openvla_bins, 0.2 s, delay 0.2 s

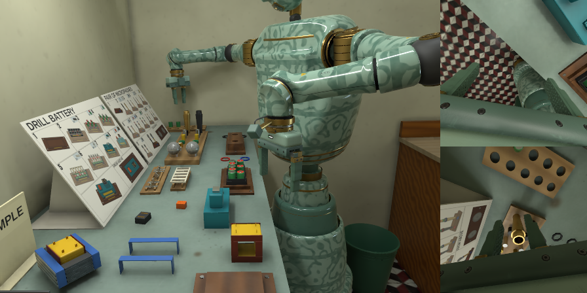R -200 -225 1572, 6 96 26, 82 -20 54, 35. L 141 76 767, 4 96 29, -47 -24 85, 110. Base. Camera 1198, -3 -96 -29

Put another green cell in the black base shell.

122 123 147 131 155 137 81 128 128 128 128 128 128 255 128 128 128
